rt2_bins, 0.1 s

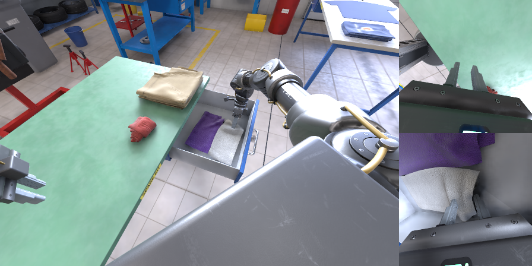R 504 -500 667, -24 29 -93, 58 -72 -38, 39. L 387 240 1001, 0 0 -100, 100 0 0, 28. Base. Head -30 54. Camera 114 -37 1365, 51 -29 -81, -50 -87 0

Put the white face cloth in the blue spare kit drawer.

0 130 126 131 126 125 128 147 128 128 128 128 128 128 190 128 128 128 128 128
